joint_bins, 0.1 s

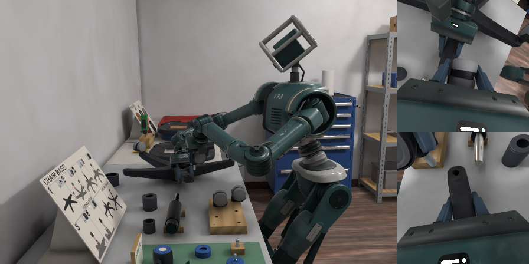R joints 60 33 -73 81 -77 60 -61, 499 -39 807, -5 69 -72, 100 8 1, 42. L joints 61 29 -61 103 -100 76 -15, 451 -5 910, 5 -57 -82, -99 -16 5, 55. Torso joints 343. Base. Camera 647 1493 1326, -13 -97 -20, -99 14 -3

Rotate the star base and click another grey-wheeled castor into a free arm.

127 129 128 130 129 131 124 75 127 127 127 126 127 126 127 106 128 128 128 128
